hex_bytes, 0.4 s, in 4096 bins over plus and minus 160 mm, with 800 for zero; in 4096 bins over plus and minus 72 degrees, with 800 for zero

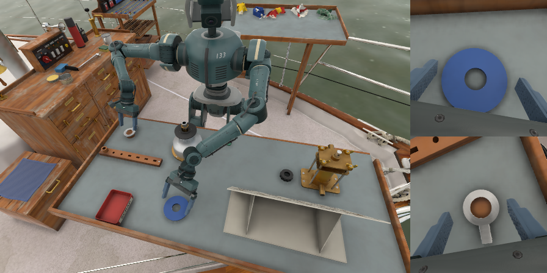R -446 768 778, -17 91 -38, -91 0 41, 77. L -158 793 358, -37 77 -52, -82 0 58, 110. Base. Camera 1724, -4 75 66, 100 5 0

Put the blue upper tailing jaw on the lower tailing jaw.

8008008008008008004C47978008DC800800800000800800800
